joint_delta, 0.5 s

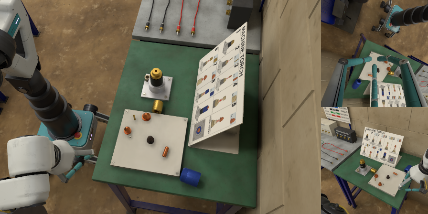R joints 30 102 -14 107 -60 92 113, 378 -385 1071, 4 30 -95, 13 95 30, 19, tips 0 -16 199, 13 8 199, -13 8 199. Torso joints 307. Camera 671 -635 1912, -8 47 -88, 99 13 -2

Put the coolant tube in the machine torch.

R714278280508404531508500t500500500i500500500m500500500
